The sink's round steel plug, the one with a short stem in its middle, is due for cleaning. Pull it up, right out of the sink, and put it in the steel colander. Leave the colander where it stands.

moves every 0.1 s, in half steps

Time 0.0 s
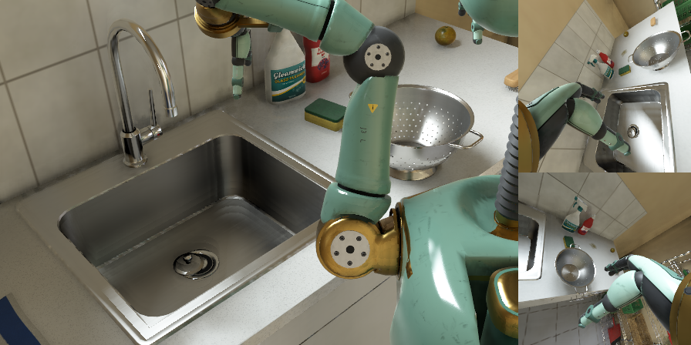C536 R573602474500600500508500600081t513490603i518589604m503590605e606591420 L487612460500600500492500400080t513510603i518411604m503411605e530589424

R503502495 L502500496
R502506496e496508503 L502504496
R504520497e495522504 L504518497e498520504
R505536496e498538504 L504534497e500536504
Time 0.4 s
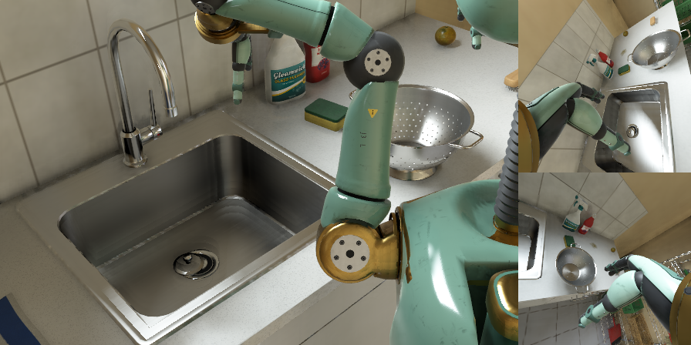C536 R573604474500600500508500600081t513490603i518589604m503590605e606593420 L487614460500600500492500400080t513510603i518411604m503411605e530591424

R505548496e505544503 L504546497e500544504
R504552497e510542503 L502552496e502544505
R502546496e505540503 L502546496e500542504
R503540495e498540504 L502536496e498540504
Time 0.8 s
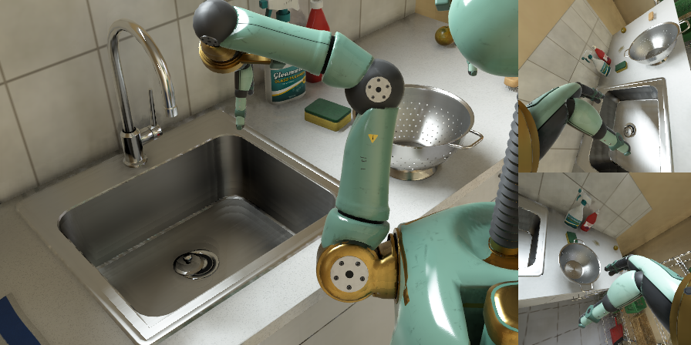C536 R573615474500600500508500600081t513490603i518589604m503590605e608601420 L487625460500600500492500400080t513510603i518411604m503411605e531600424

R503532495e489544503 L502530496e495540502
R502518496e480536503 L502516496e493530501
Re486518504
hold
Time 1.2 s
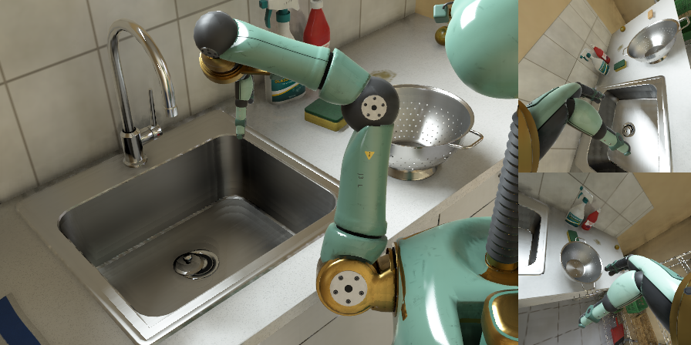C536 R573619474500600500508500600081t513490603i518589604m503590605e605608420 L487628460500600500492500400080t513510603i518411604m503411605e530606424

hold
hold
L499510502500498500500t500499501i500501501m500502500
L492522507502494501500t500495501i500503501
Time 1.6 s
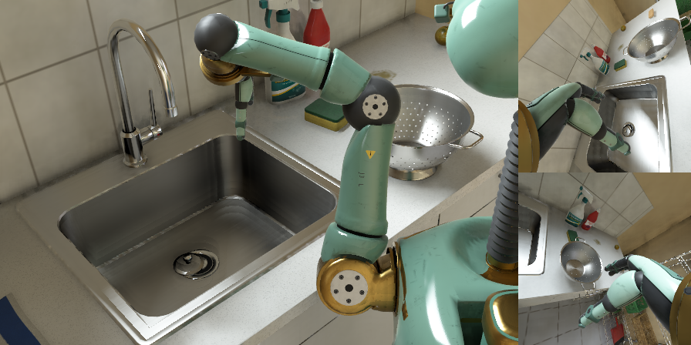C536 R573619474500600500508500600081t513490603i518589604m503590605e606608420 L487629460500600500493500400080t513510603i518411604m503411605e530606424

L483538516502488501500t500482504i500511503m500506501
L476554524503484499500t500496501i500504500m500505500
L471570530504480500500m500504500
L468580535504478502500t500502498i500497498m500504499
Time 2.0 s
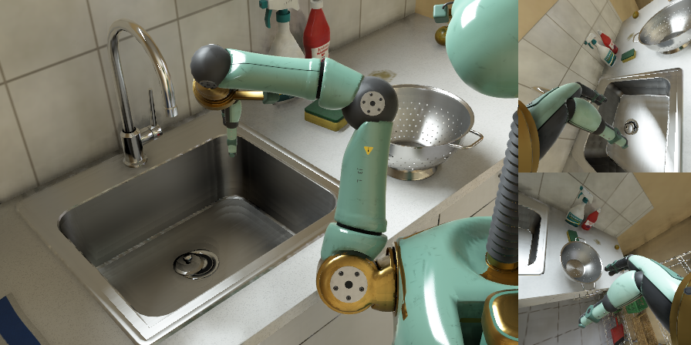C536 R573619474500600500508500600081t513490603i518589604m503590605e605608420 L481641465500600502504502400071t513503605i518421607m503417605e531609430

R505500496 L465584536504478502500i500497498m500503500
L465586536504476502500t500499499i500497498m500505500
L465586536505476503500t500498499i500496498
L465586536505478503500t500493501i500498499m500503500
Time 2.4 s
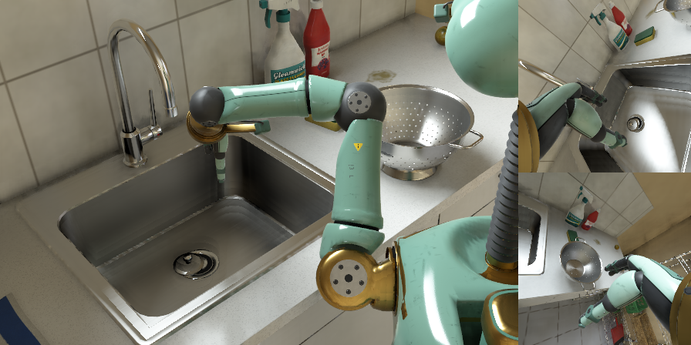C536 R573619474500600500508500600081t513490603i518589604m503590605e606608420 L472663475499600505524505403066t513500604i517421607m504422605e529616439

L465588536504478502500t500497500i500495498m500503500
L467588537504480502500t500495500i500503498m500505500
L469588538505480503500m500504500
L470588536505480503500t500496500i500504498m500505500
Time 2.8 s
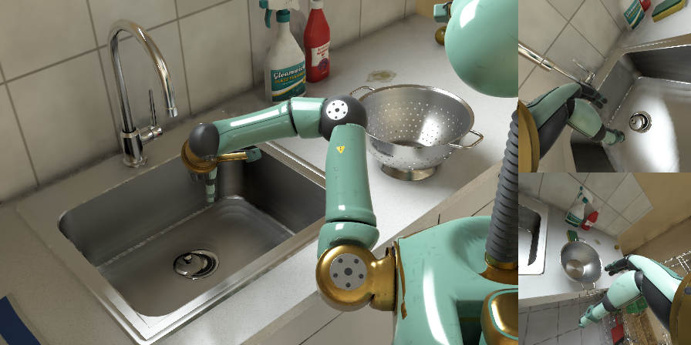C536 R573619474500600500508500600081t513490603i518589604m503590605e606608420 L464683484497600506539507408056t513495605i517425606m504427605e524626447

L468588535504482502500t500498500m500501500
L470588536504482502500t500488499i500504500m500505499
L471588537505482503500t500498500m500503500
L471588537505484503500t500496500i500505500m500505500
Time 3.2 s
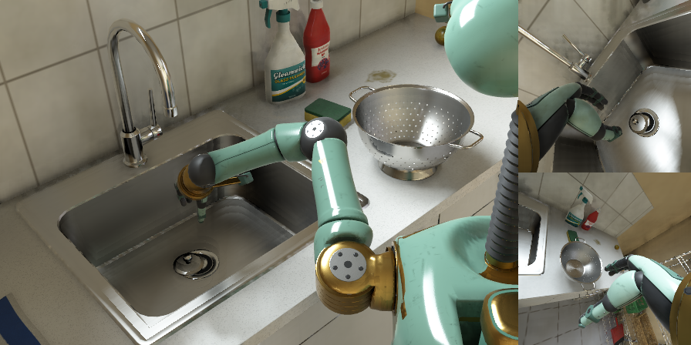C536 R573619474500600500508500600081t513490603i518589604m503590605e606608420 L457703492495600508551509414046t513488604i517428605m504431605e518638453

L472588535504486502500i500505500e469578515
L474584532504486502500t500496500i501505500m500505500e470578509
L480574528504488502500i501505500e471568503
R503502495 L485564524504490502500i500502500m500501500e470562497
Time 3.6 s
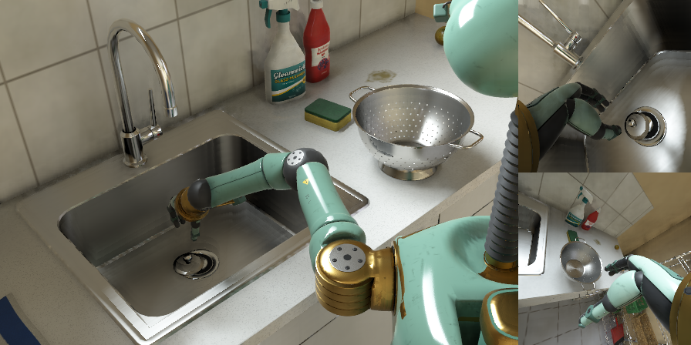C536 R573619474500600500508500600081t513490603i518589604m503590605e606608420 L451719498493599508558510419038t513486605i518434605m504436605e511654456

L488550518504494502500t501486497i499510499m500505499
L491538513504496502500t500495500i500504500m500502500
L495524509t500503500i501500500m500499500
L498514504502498501500i500497500
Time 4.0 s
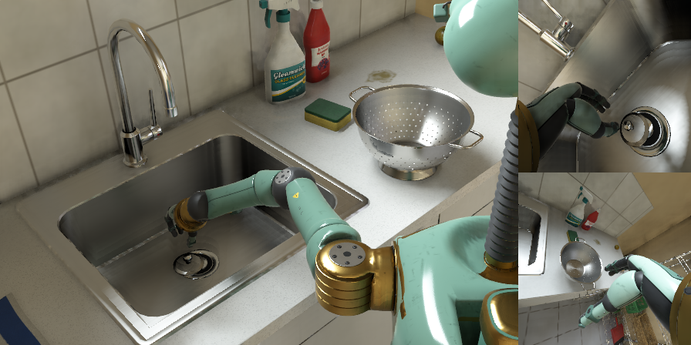C536 R573619474500600500508500600081t513490603i518589604m503590605e606608420 L448728502492599509561512422031t513482604i518438605m504437605e506662454

L502506501
hold
hold
hold
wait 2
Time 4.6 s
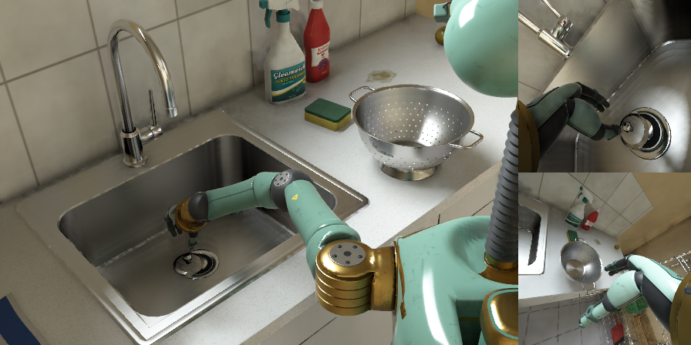C536 R573619474500600500508500600081t513490603i518589604m503590605e606608420 L448729503492599509562512422036t513485604i517437605m504436605e506663454

L505498491
L506498489
L506498492
L506498494
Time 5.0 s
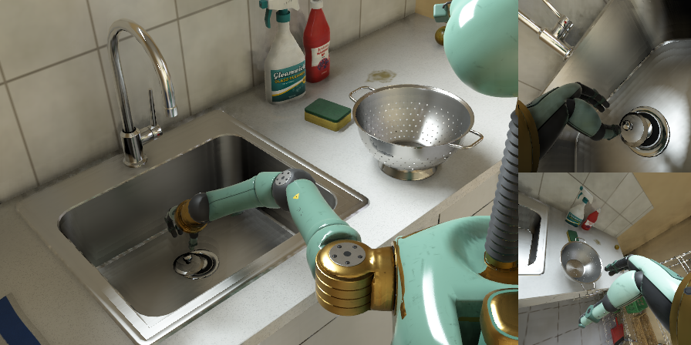C536 R573619474500600500508500600081t513490603i518589604m503590605e606608420 L448729502492599509562512422036t513485604i517437605m504436605e506663454

hold
hold
L503504495
L503514495
L504526493
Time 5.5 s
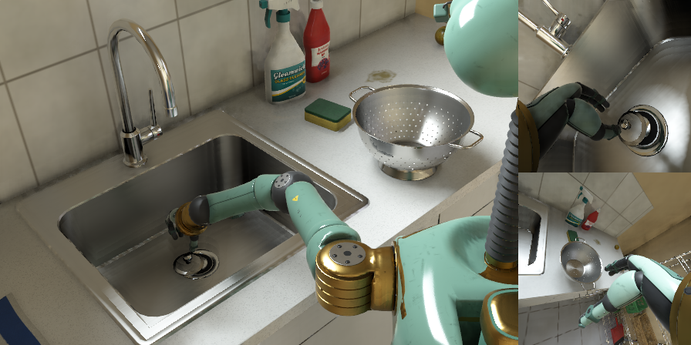C536 R573619474500600500508500600081t513490603i518589604m503590605e606608420 L448731502492599509562512422036t513485604i517437605m504436605e506664454

L503534495
L501536494501498498500
L503532495
L504526493
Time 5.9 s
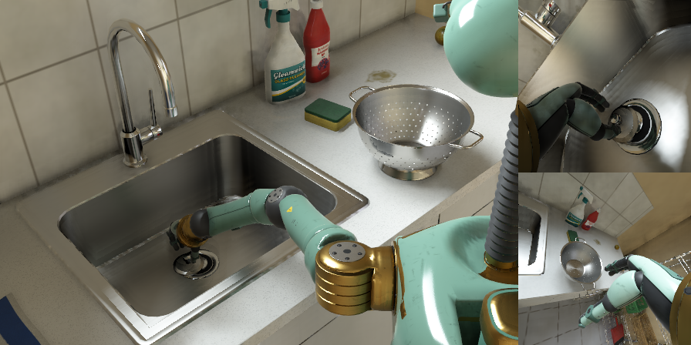C536 R573619474500600500508500600081t513490603i518589604m503590605e606608420 L448738502493599509562512423036t513485604i517437605m504436605e503670452

L506520494
L504512493
L504506493
hold
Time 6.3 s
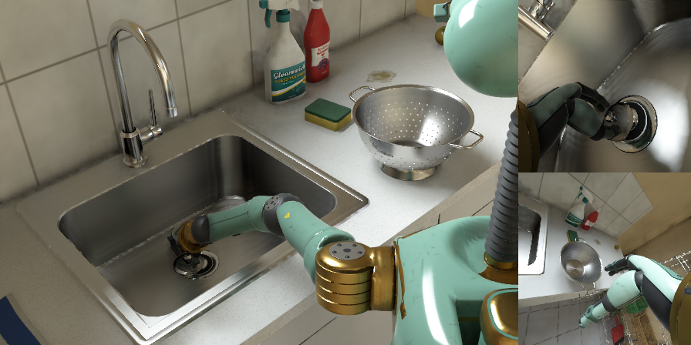C536 R573619474500600500508500600081t513490603i518589604m503590605e606608420 L448742502493599510562512423036t513485604i517437605m504436605e502673451

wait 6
Lt500495500i500504500m500504500
hold
Li500504500m500504500
Lt500496500i500504500m500504500
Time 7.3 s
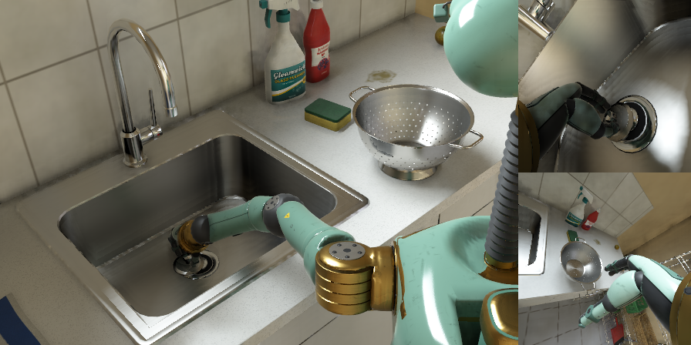C536 R573619474500600500508500600081t513490603i518589604m503590605e606608420 L448742502493599510562512423029t513481604i517440605m504439605e502673451

Li500504500m500504500
Lt500497500i500504500m500504500
Lt500497500i500504500m500504500
Lt500497500i500504500m500504500
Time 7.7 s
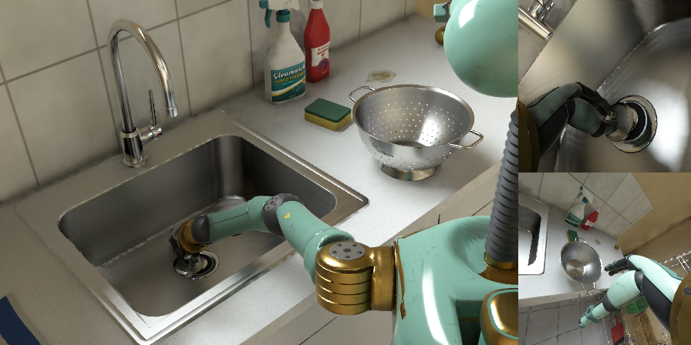C536 R573619474500600500508500600081t513490603i518589604m503590605e606608420 L448742502493599510562512423020t513477604i517445605m504444605e502673451

Lt499497500i500504500m500504500
Lt499501500i500499500m500504500
Lm500504500
Lm500505500
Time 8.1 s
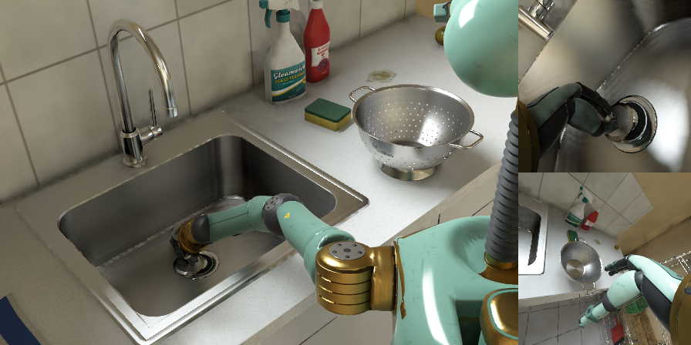C536 R573619474500600500508500600081t513490603i518589604m503590605e606608420 L448742502493599510562512423018t513477604i517445605m504449605e502673451

Lt500497500i500502500m500500499
Lt501492499i500505499m500500499
hold
Li500504499m500502500
Lt500494498i500505498m500503499
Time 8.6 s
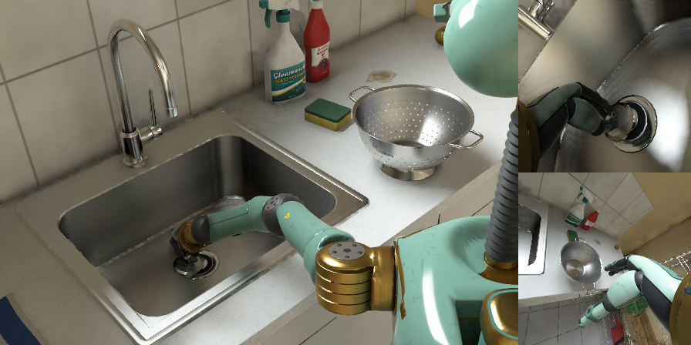C536 R573619474500600500508500600081t513490603i518589604m503590605e606608420 L448742502493599509562512423015t513475605i518447605m504449605e502673451

Lt500492498i500506498e490490497
Le477480497
L504496493t501491498i500507499m500504499e473478495
Le476484494
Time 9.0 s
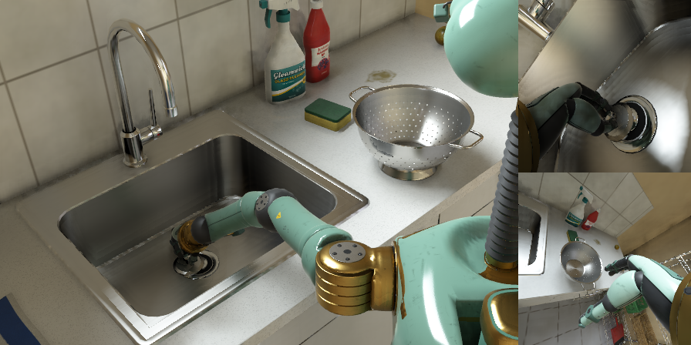C536 R573619474500600500508500600081t513490603i518589604m503590605e606608420 L448742502493599510562512423014t513475604i518447605m503450605e498669450

Lt501490497i499507498e477486492
Le478488490
Lt501489497e478492490
Le481494490
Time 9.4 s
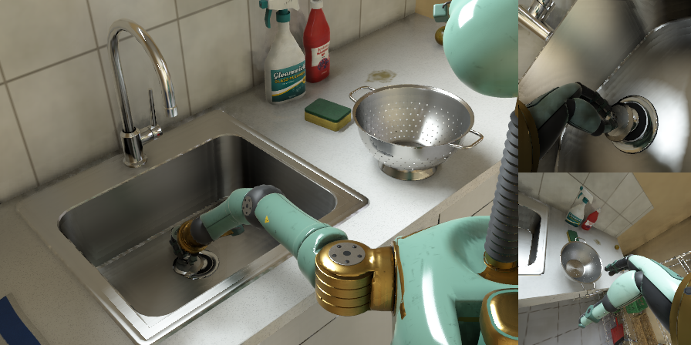C536 R573619474500600500508500600081t513490603i518589604m503590605e606608420 L448742502493599510562512423014t513475604i518448605m503450605e494666449

L506496492e486496492
L506490492e491490495
L506480492e496482500
L508466493e503468504
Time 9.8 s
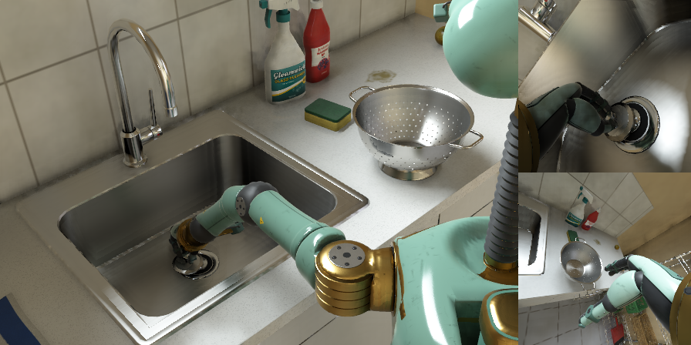C536 R573619474500600500508500600081t513490603i518589604m503590605e606608420 L448740502493599509563512423014t513475604i518448605m503450605e492663448

L510450494500502500500e504452505
L514432494500504500500e504438502
L521418495500508500500e501424494
L529408497500510500500t501488496i500508497e494416481
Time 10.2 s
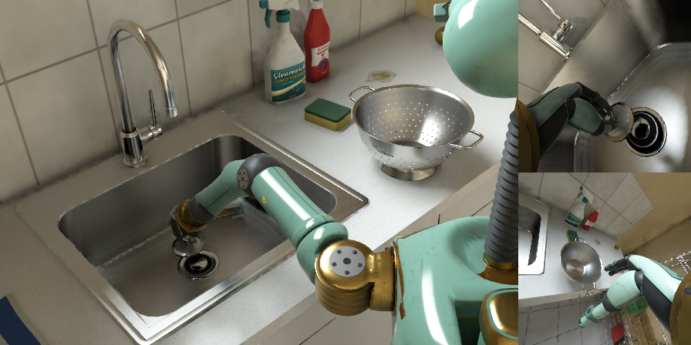C536 R573619474500600500508500600081t513490603i518589604m503590605e606608420 L450726502493599510560512421014t513475604i518448605m503450605e494649449

L535402498500512500500t501487496i500509497m500504498
L541400499500516500500
L547402500500516500500
L554406501500518500500
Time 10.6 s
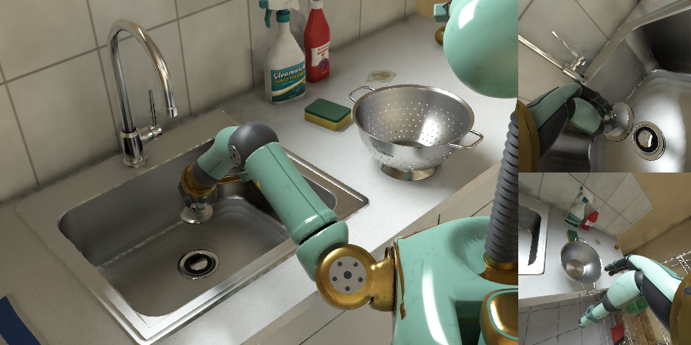C536 R573619474500600500508500600081t513490603i518589604m503590605e606608420 L456707503494599511552512416013t513475604i518448605m503450605e492629440

L559410504498520499500
L565414505498522499500
L571418506500524500500
L579424508500526500500
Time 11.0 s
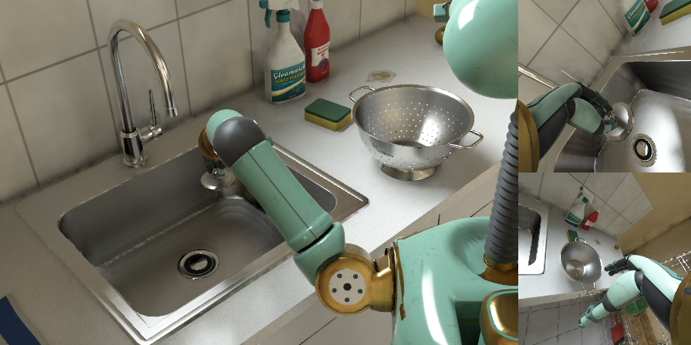C536 R573619474500600500508500600081t513490603i518589604m503590605e606608420 L471685505496599511537512408013t513475604i518448605m503450605e488621428

L585430511499526497500
L589436511499526497500
L592444511499528497500
L596452511499530497500
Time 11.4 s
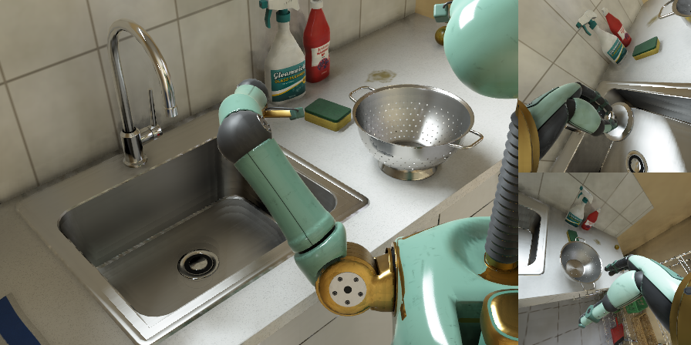C536 R573619474500600500508500600081t513490603i518589604m503590605e605608420 L490671508499599511517511402013t513475604i518448605m503450605e490617426

L600458513501530498500
L602464513500530500500
L603470514498530499500
L604476513499530497500
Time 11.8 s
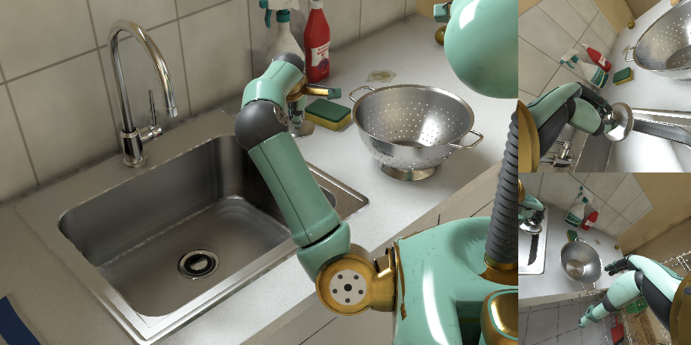C536 R573619474500600500508500600081t513490603i518589604m503590605e605608420 L509664512501599510498510401013t513475604i518448605m503450605e496616431

L604480513501530498500
L606486514501532498500
L609490513499532497500
L608496515499530497500
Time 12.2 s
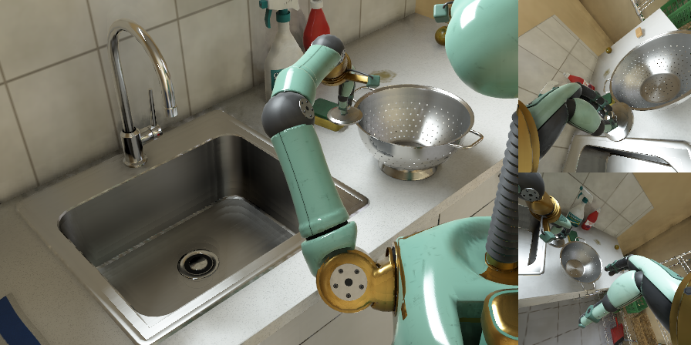C536 R573619474500600500508500600081t513490603i518589604m503590605e605608420 L532660515503600509474509404013t513475604i518448605m503450605e506618438

L606500514499528497500
L602508513501526498500
L594516511501522498500
L575524508501514498500
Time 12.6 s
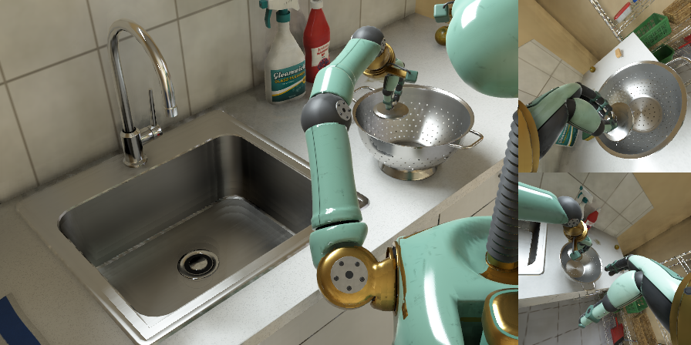C536 R573619474500600500508500600081t513490603i518589604m503590605e605608420 L557661520506600507453509412013t513475604i518448605m503450605e519625447

L556526505501508498500
L536522501501506498500
L518516496
L507508495
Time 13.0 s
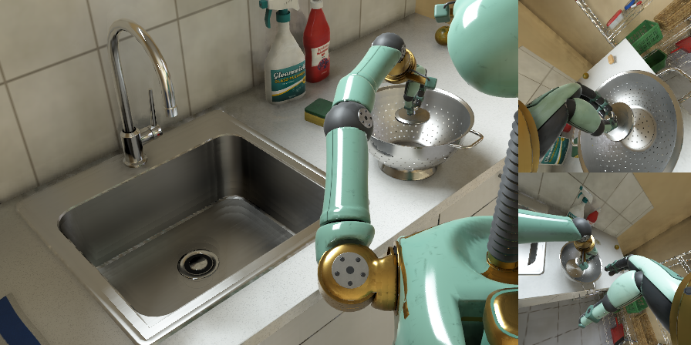C536 R573619474500600500508500600081t513490603i518589604m503590605e605608420 L566666521507600506449509414013t513475604i518448605m503450605e526630450

L501502494
hold
hold
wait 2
L498502495
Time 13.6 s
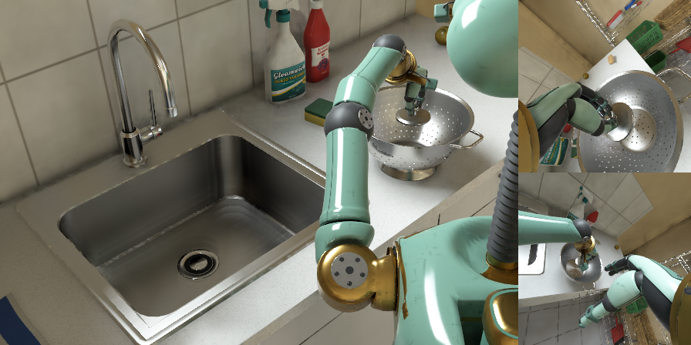C536 R573619474500600500508500600081t513490603i518589604m503590605e605608420 L566666521507600507449509414013t513475604i518448605m503450605e526630450

L497504494
hold
hold
L500508496
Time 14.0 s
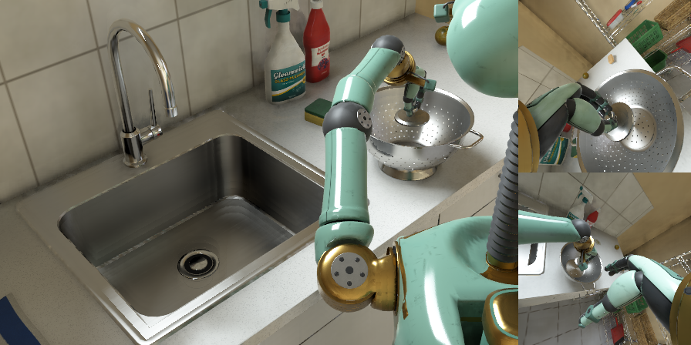C536 R573619474500600500508500600081t513490603i518589604m503590605e605608420 L566666521507600507449509414013t513475604i518448605m503450605e526630450

L499518497
L500534500
L501548503
L503558504
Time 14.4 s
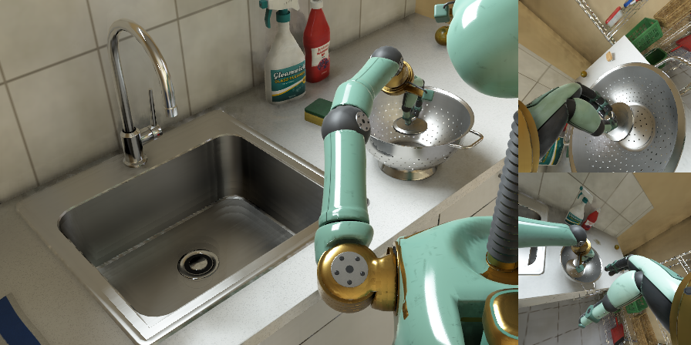C536 R573619474500600500508500600081t513490603i518589604m503590605e605608420 L565674523507600507449509414013t513475604i518448605m503450605e525633451

L503562504
L502558501500500500500
L501550498
L500542496
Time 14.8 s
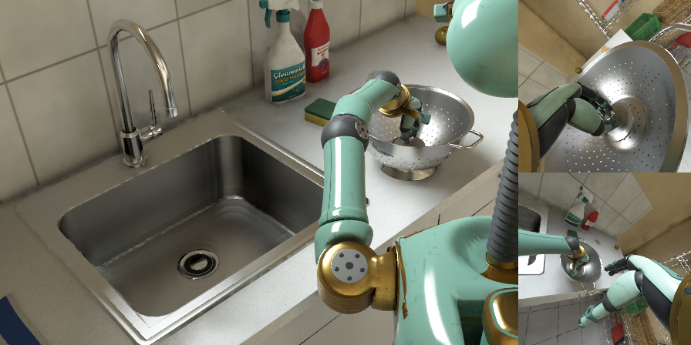C536 R573619474500600500508500600081t513490603i518589604m503590605e605608420 L566686525507600506449509414013t513475604i518448605m503450605e525639453

L500536496t500487496i499509497m501504499
L500530496
L501522494
L501514494
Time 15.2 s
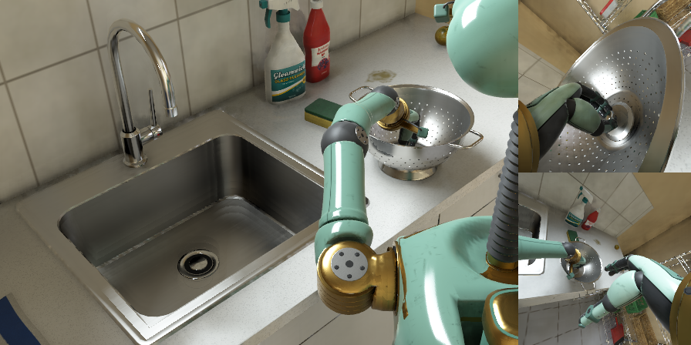C536 R573619474500600500508500600081t513490603i518589604m503590605e605608420 L566693525507600506449509414013t512475604i518448605m504450605e525642454

L501508494
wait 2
Lt500490497i499507498m500503498
Lt500497499i500502499m500501499
Lt500501500i500499500m500499500
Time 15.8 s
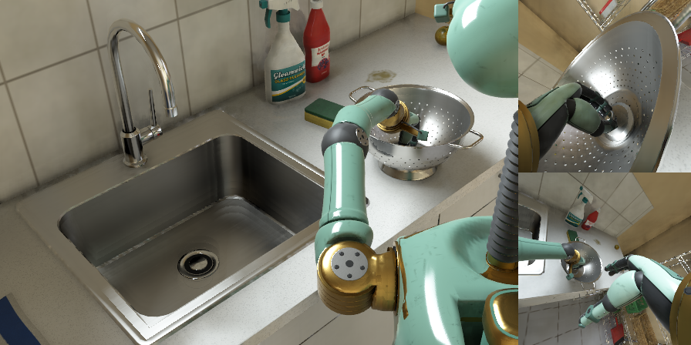C536 R573619474500600500508500600081t513490603i518589604m503590605e605608420 L566694525507600506449509414015t512476604i518447605m504449605e526642454

Lt500502500i500498500m500498500
Lt500503500i500497500m500496500
Lt500504500i500496500m500496500
Lt500506500i500494500m500491500
Lt501504500
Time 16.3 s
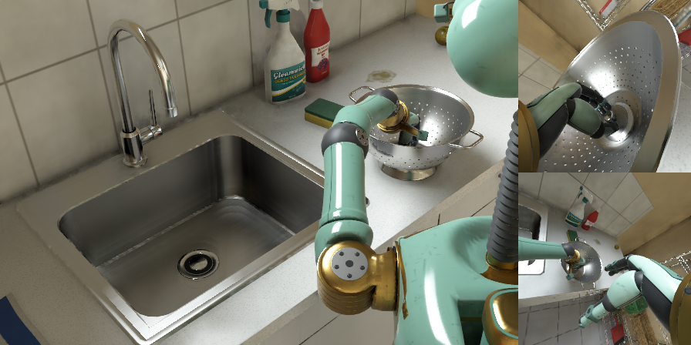C536 R573619474500600500508500600081t513490603i518589604m503590605e605608420 L566694525507600506449509414025t512480604i518442605m504444605e526642454

hold
hold
Lt500503500i500497500m500497500
L499492493i500497500e495512504
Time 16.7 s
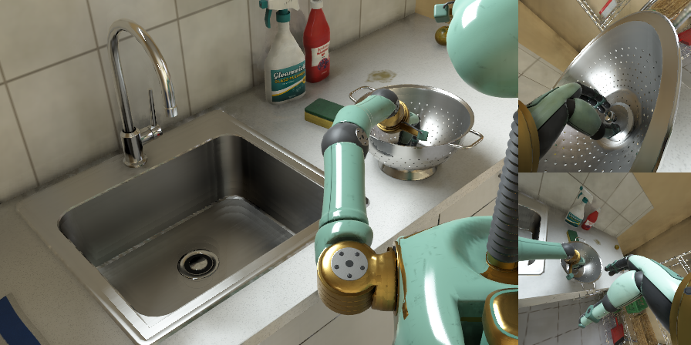C536 R573619474500600500508500600081t513490603i518589604m503590605e605608420 L566694525507600506449509414033t513484604i518438605m503437605e526642454

L498482490t500504500i500495500m500496500e494504503
L498466487t500503500m500497500e498488499
L499446486t500504500i500496500m500496500
L498428483t500504500i500496500m500496500
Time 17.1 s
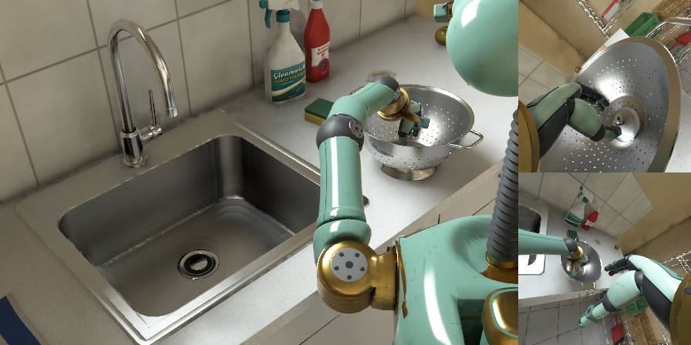C536 R573619474500600500508500600081t513490603i518589604m503590605e605608420 L565685524507600507449509414042t512488604i518433605m503433605e524638453

L496414478t500504500
L491406475t500505500i500496500m500496500
L485406469
L475414462t500505500i500495500m500495500
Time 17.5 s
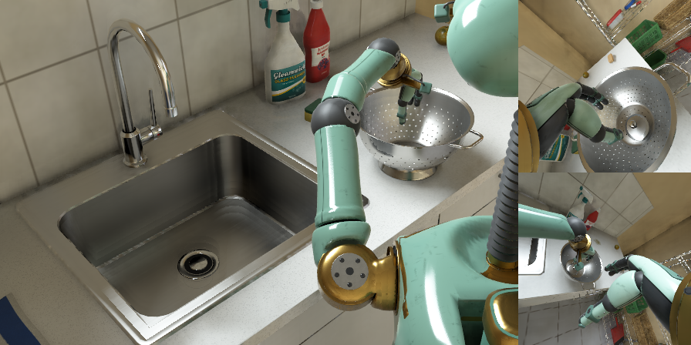C536 R573619474500600500508500600081t513490603i518589604m503590605e605608420 L563664519507600507449509414051t512493604i518429605m503429605e521628449

L468426458t500503500m500497500
L468442458t500505500i500495500m500495500
L470458463t500503500m500497500
L478474473t500505500i500495500m500495500
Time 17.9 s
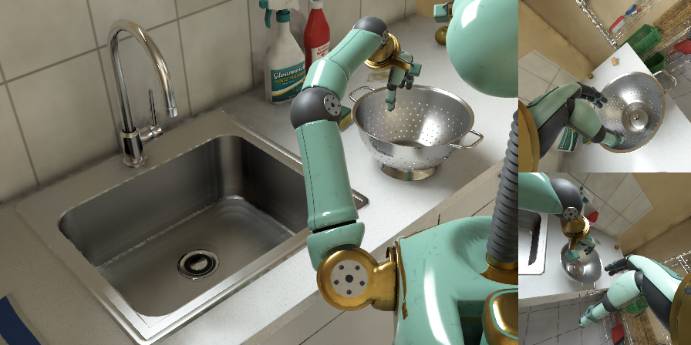C536 R573619473500600500508500600081t513490603i518589604m503590605e605608420 L556652511507600507449510414061t512497604i518424605m503424605e514619441

L489486483
L498494492
hold
hold
